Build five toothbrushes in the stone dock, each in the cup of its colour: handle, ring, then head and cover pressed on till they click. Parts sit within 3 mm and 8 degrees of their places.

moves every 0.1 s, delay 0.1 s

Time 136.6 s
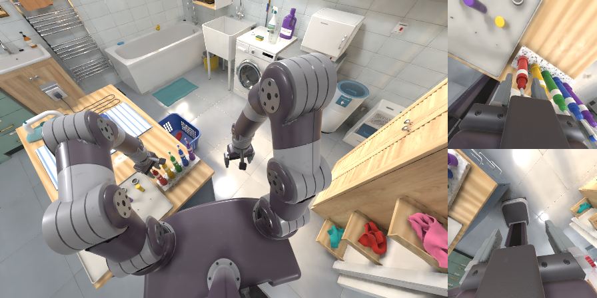C557 R513659332500600501598500520094e525540301 L411681330500600500535500594042e425564297

L500467499
L498453498
L494450495
L480466487499504500500
L465489479499508499500
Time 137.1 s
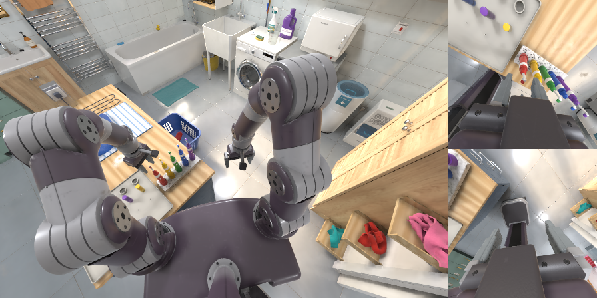C557 R513659332500600500598500520094e525540301 L408661329499600501536500593042e427554288

L458513476500509499500
L458529476500509500500
L462538477500509501500
L465541478500508501500
L467542479500508501500
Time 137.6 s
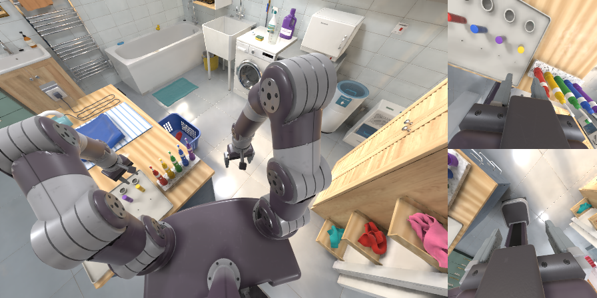C557 R513659332500600501598500520094e525540301 L388672318501600500550499586042e416558286

L467543479500508501500
L467544479500508501500
L469543480500508501500
L475537483500509501500
L482528487500509501500
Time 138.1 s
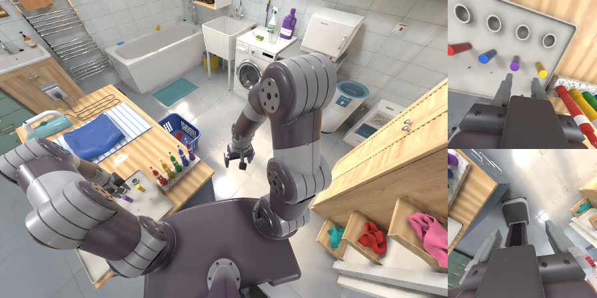C557 R513659332500600501598500520094e525540301 L371695309501600500562499578042e398575288

L491515493
L498505497
hold
hold
L501499499
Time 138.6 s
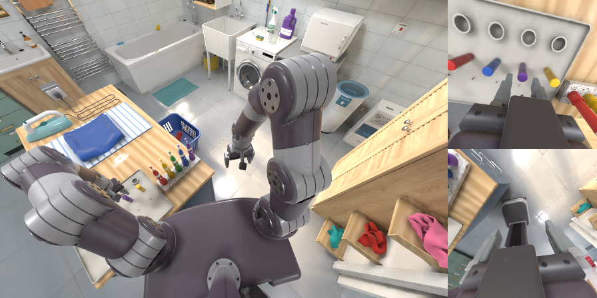C557 R513659332500600501598500520094e525540301 L367701306500600500567500574042e393582287

hold
L501505499
L502517499
L502527499
L501531499
